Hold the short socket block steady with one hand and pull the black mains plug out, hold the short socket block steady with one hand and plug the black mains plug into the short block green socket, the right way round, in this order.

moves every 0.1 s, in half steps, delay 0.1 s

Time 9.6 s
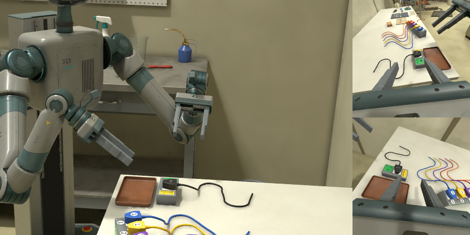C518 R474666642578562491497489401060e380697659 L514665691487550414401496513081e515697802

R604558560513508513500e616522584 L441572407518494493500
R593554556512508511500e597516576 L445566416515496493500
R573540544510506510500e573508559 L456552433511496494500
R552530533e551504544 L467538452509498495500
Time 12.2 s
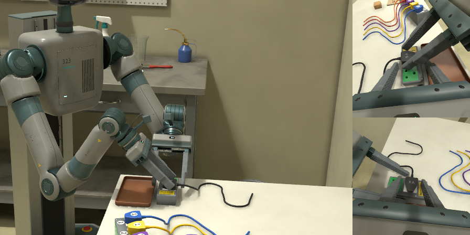C518 R503689655570571494492500400060e407706686 L499694659493562422400500509081e500701781

hold
R500498503500500500460 L497498500500500500460
R500500503500500500460 L498498501500500500460
R501500502500500500460 L500498500500500500460
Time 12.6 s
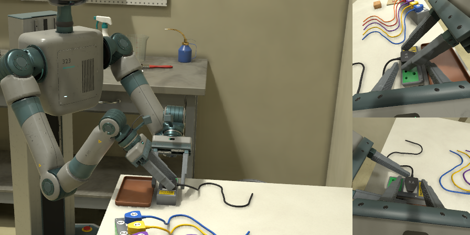C518 R503690655570571494492500400049e408706687 L499694658493562422400500509072e500701781

R501500502500500500490 L497498500500500500490
R501500502500500500490 L497498500500500500490
R501500502500500500490 L497498500500500500490
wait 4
R501498502 L498504501
L498510501
R501492502 L498520501
R501486502 L498530501
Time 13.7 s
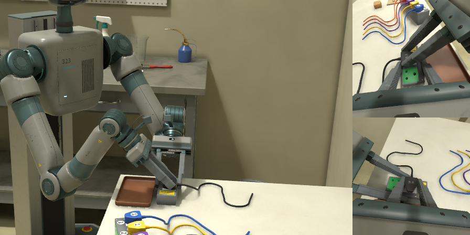C518 R503690655570571494492500400039e408706686 L499694658493562422400500508060e500701781

R501478502 L498534501
R501470502500500497500 L498536501
R500456503 L498528501
R500446503 L498520501504500499500
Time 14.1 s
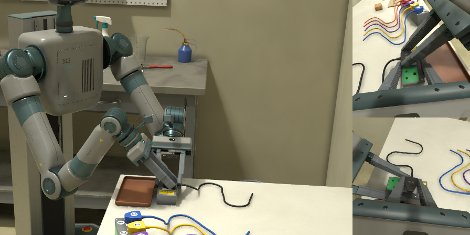C518 R503689655569572494492500400039e409705686 L499694658493560420400500508060e500702782

R500446503 L498510501
R498468501 L498502501
R500486500 L498500501
R499492498
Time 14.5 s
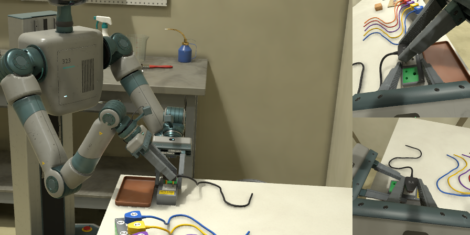C518 R504682655571570494492500400039e412703684 L499694658493560420400500508060e500702782

R498494501
hold
hold
hold
L498502501503500500510
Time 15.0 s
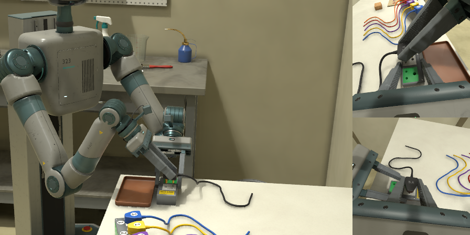C518 R504682655571570494492500400039e412702684 L499694658493561421400500508060e500702781

L498502501503500500509
hold
hold
R499498508 L499496511
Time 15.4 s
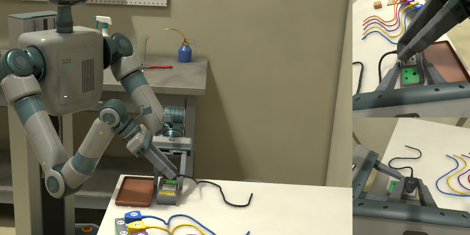C518 R504682655571571494492500400039e412702684 L499695658493561421400500508069e500701781

R499498518 L500496528
R500500536 L503496549
R503500554e505508522 L504496566e504518550
R504500559e508510529 L504498563
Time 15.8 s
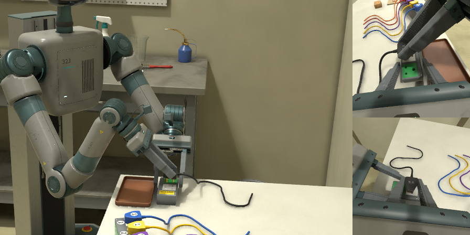C518 R504682658571570494492500400039e413703686 L500694663493561421400500508069e501702784

R503498554e516508536
R501500540501500502500e518508539 L501498520500500500460
R499504521e516506536 L499500506500500500460
R499504508e511504527 L498500501500500500490
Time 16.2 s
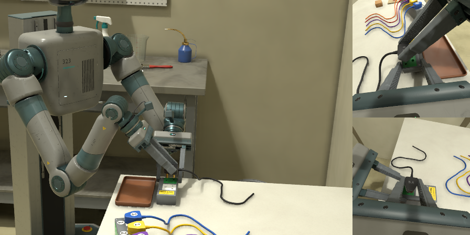C518 R504682667570571494492500400039e414705691 L500694670493561421400500508060e501704790

L498500501502500499490
R500500503 L498500501500500500490
hold
hold
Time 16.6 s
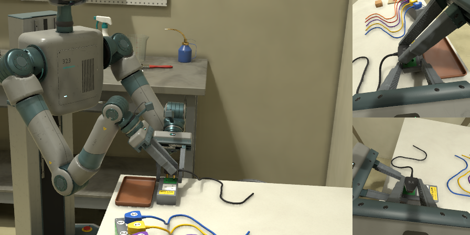C518 R504683667570571494492500400039e416705695 L500694670493561421400500508060e501704790

R498498501
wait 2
R498502501499500498500
R497506503
R497514503
R497518503
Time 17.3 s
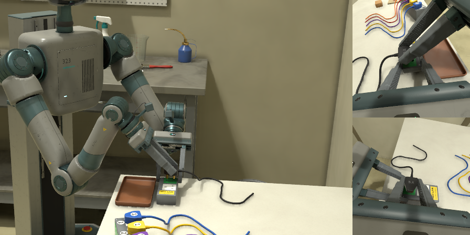C518 R504684667570571494492500400039e415705695 L500694670493561421400500508060e501704790

R498524501
R498528501e492514525
R498532501e496516534
R498536501e496516539
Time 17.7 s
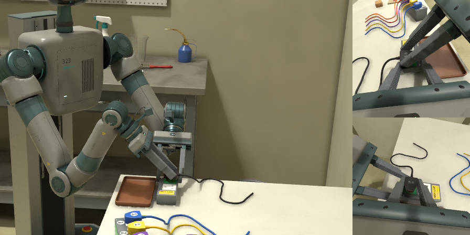C518 R504687667571570494492500400039e413707697 L500694670493561421400500508060e501704790

R500540500e489516532
R500542500e485516523
R500542500501500504500e486512514
hold
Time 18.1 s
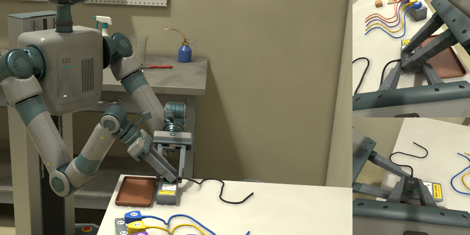C518 R504690668572569494492499400039e412710702 L500694670493561421400500508060e501704790

R497530500
R497522500
R497510500
R498500501
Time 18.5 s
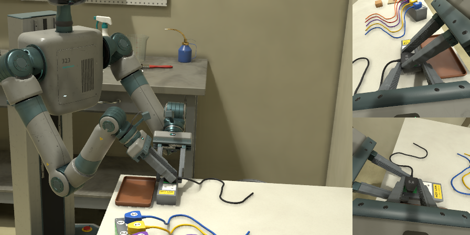C518 R504690667573568494492499400039e412710703 L500694670493561421400500508060e501704790

R498494501
R498490501
hold
hold
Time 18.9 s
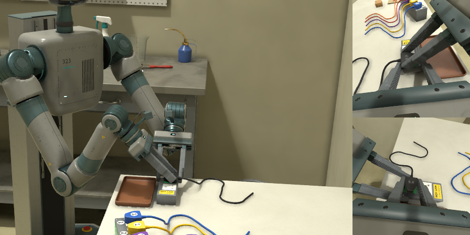C518 R504690667571570494492499400039e414709702 L500694670493561421400499508060e501704790

hold
hold
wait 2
R497496500
R497498500500500500521 L498504501502500499520
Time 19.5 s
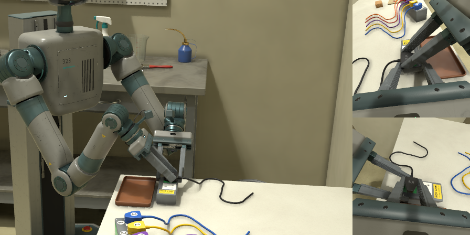C518 R504689667571571494492499400039e414709702 L500694670493561421400499508060e501704790

hold
hold
hold
R497500503 L498496501
R491488502 L499492508
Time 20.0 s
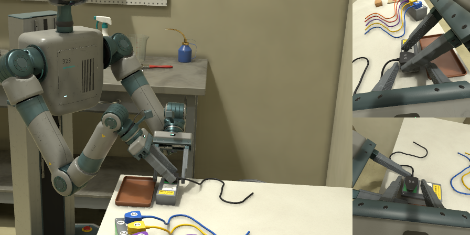C518 R504689667571570494492499400060e414708702 L500694670493561421400499508080e501704790

R484470503 L499484518
R468442502 L502464534
R455416505e519470444 L502442547
R453416505e498466412 L504422553
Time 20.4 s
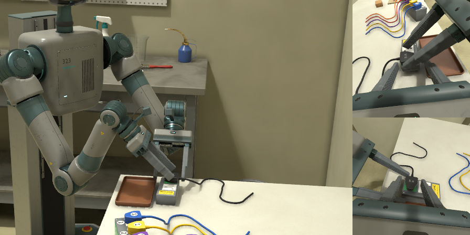C518 R502685668571570494492499400060e416707701 L500692672493561421400499508080e502704791

R466440502e489474419 L503408554
Re488484450 L501422543
L500450526
hold
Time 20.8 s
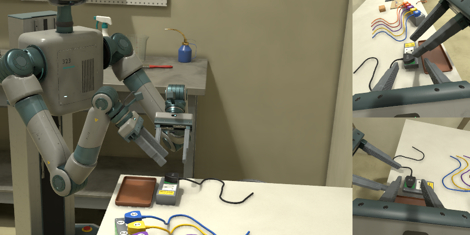C518 R496675668571571493492499400060e415703689 L501679680493561421400500508080e508700791

hold
R498498501
hold
hold
R498494501500500497500 L498496501
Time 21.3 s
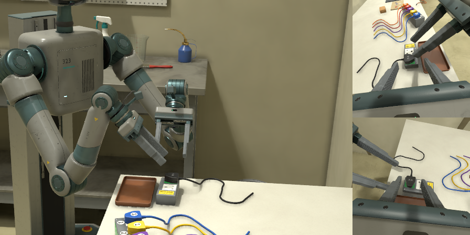C518 R496674668571571494492499400060e415703688 L501677682493561421400500508080e509698791

R498474501501500492500 L499482506
R501452502500500484500 L500466510
R503434500498500478500 L500454513
R504432502497500477500 L498454514
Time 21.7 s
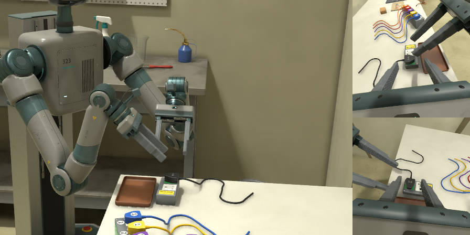C518 R496670668574567494492500400060e416702689 L501674683493561421400500508080e510697790

R501448502 L499466511
hold
hold
hold
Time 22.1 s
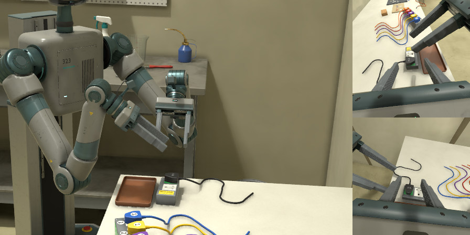C518 R497662668580560493492499400060e418701689 L501669684493561421400500508080e513694788

hold
hold
hold
L497498500
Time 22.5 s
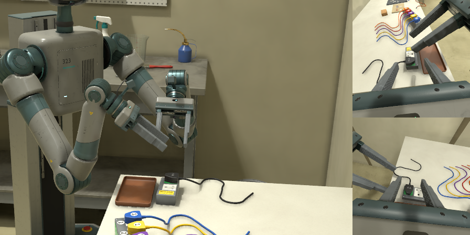C518 R497662668580560493492499400060e419701689 L501669684493561421400500508080e513694788

hold
hold
hold
hold
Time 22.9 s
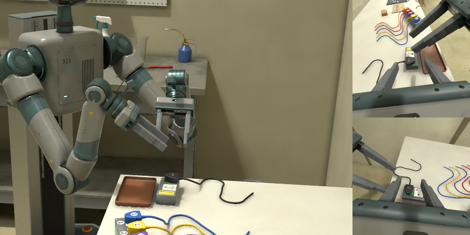C518 R497662668580560493492499400060e419701689 L501669684493561421400500508080e513694788

done
